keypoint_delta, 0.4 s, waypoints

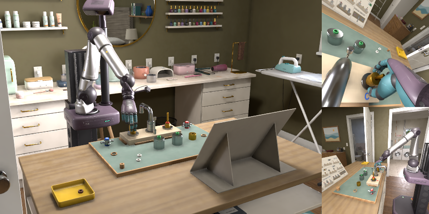R -137 585 1637, 0 100 1, 16 1 -99, 47, tips 15 16 124, 23 77 125, 6 78 125, -10 40 66, -21 39 59. Base. Camera 674, 0 28 96, 100 -1 0

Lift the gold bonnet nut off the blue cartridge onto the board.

R501499501562501478435499516t500499500i500500500m500500500r500500500l500500500 B500500500
